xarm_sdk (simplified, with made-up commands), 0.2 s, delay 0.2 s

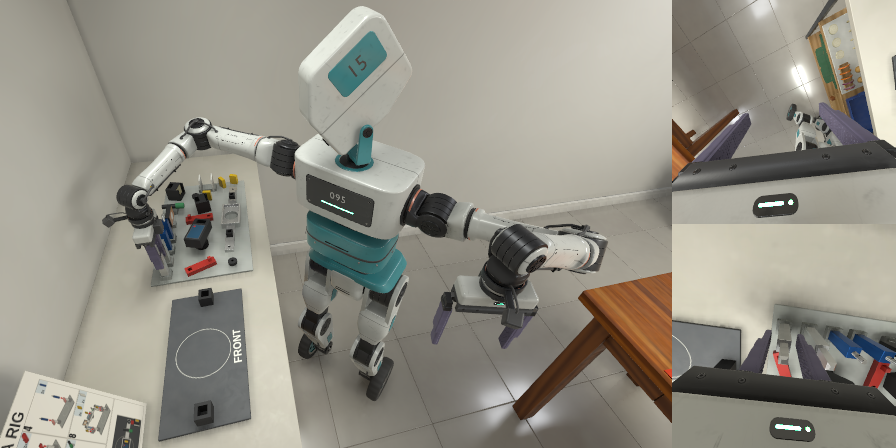R 397 -516 95, -1 1 -100, -70 -71 0, 46. L 315 415 349, 0 0 -100, 48 -88 0, 128. Base. Camera 794 358 989, -65 -36 -67, -52 85 4
right.set_servo_cartesian([396.8, -515.8, 95.2, -179.9, 0.5, -44.7])
right.set_gripper_position(305)
left.set_servo_cartesian([315.4, 414.7, 348.6, -179.9, 0.0, 28.6])
left.set_gripper_position(850)
base.move(0.0, 0.0, 0.0)

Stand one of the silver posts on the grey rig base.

right.set_servo_cartesian([397.0, -515.8, 87.4, -179.7, 0.4, -44.7])
right.set_gripper_position(39)
left.set_servo_cartesian([315.4, 414.8, 348.7, -179.9, 0.0, 28.6])
base.move(-0.4, 0.0, 0.0)
